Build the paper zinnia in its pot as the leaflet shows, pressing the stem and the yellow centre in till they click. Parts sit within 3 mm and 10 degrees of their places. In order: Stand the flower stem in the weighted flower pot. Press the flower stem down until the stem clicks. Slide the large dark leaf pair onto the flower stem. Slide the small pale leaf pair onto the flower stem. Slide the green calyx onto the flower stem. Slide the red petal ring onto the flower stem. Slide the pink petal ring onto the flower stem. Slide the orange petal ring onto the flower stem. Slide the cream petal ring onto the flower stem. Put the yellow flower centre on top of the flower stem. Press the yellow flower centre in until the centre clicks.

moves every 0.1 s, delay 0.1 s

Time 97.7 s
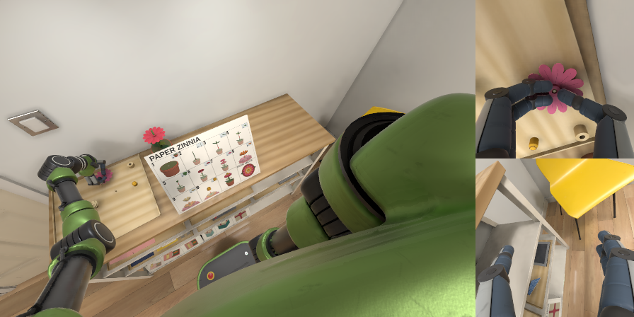C559 R610717340542563565562533429126t500425646i512574647m488574647e523656261 L341696344500600503499497600005t500512629i512489631m488490631e401632262

Li500504498
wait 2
L501496499
L501491499
L502485500
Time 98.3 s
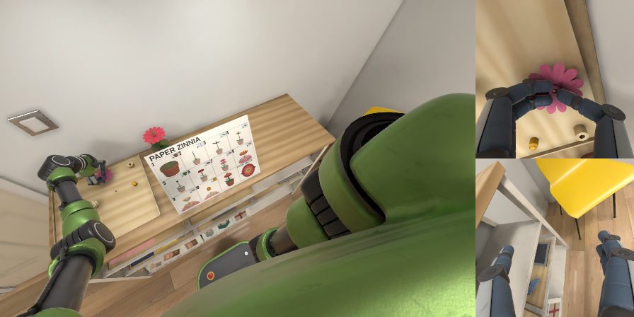C559 R610717340542563565562533429126t500425646i512574647m488574647e523656261 L341696344500600503499497600004t500511629i512489631m488490631e401632262

L504478501500501500500
L509468504
L515458508500502500500
L524450514500503500500
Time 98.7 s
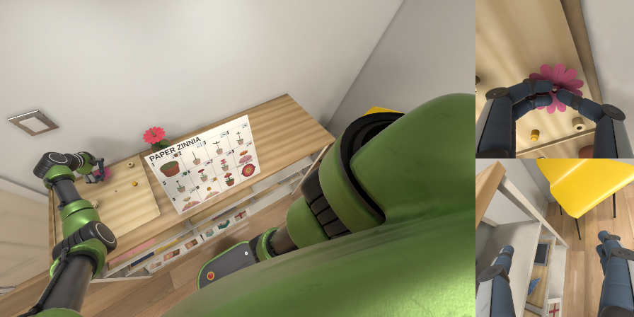C559 R610716340542563565562533429126t500425646i512574647m488574647e524656261 L342692344500600503499497600004t500511629i512489631m488490631e402633262

L533447519500504500500
L542450524499505500500
L548455527499505500500
L553459529500505500500
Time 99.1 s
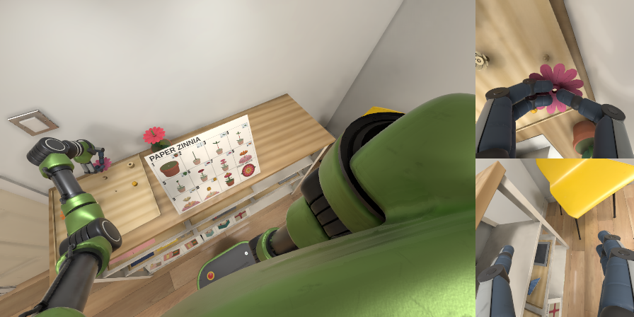C559 R610716340542563565562533428126t500425646i512574647m488574647e524656261 L351676350500600503503497600004t500511629i512489631m488490631e405633265

L554461530500505500500
L555463530500505500500
L555464531500506500500
L555468531500506500500
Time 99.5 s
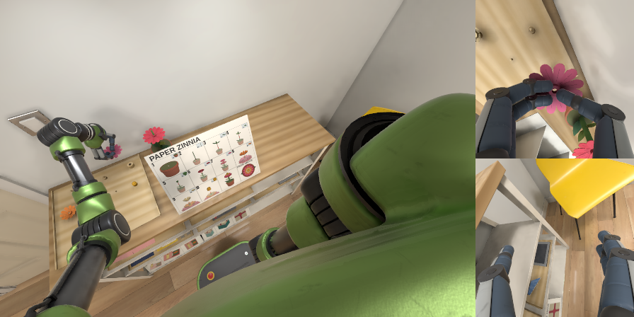C559 R610717340542563565562533428126t500425646i512574647m488574647e523656261 L364665358499600503508497600004t500511629i512489631m488490631e410632270

L556471531500506500500
L556477531500506500500
L556482531500506500500
L554488530501505500500
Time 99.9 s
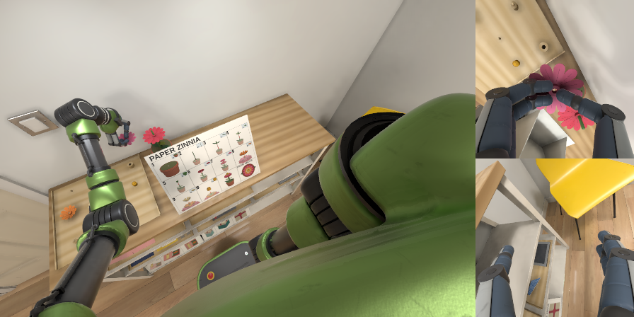C559 R610717340542563565562533428126t500425646i512574647m488574647e523656261 L383654369499600502515498599004t500511629i512489631m488490631e416629277

L551492528501505500500
L542497523501504500500
L532499517
L520500510500502500500
